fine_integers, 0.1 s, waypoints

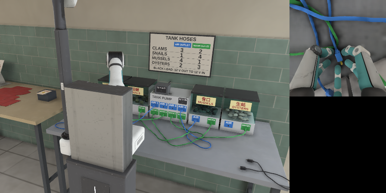R 616 299 14, 0 0 -100, 100 0 0, 42, tips 0 -30 146, 27 -9 146, 17 23 146, -17 23 146, -27 -9 146. Base. Camera -838 -469 751, 88 32 -34, 35 -94 2
61562,29877,1450,22254,22171,43,4173,0,-2968,14619,2739,-857,14570,1676,2282,14597,-1674,2319,14600,-2737,-873,14595,0,0,0

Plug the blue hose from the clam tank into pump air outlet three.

61086,30042,1434,22260,22086,-2,4881,0,-3211,14660,3104,-1026,14675,1913,2650,14695,-1914,2653,14698,-3117,-1001,14694,3,0,-1
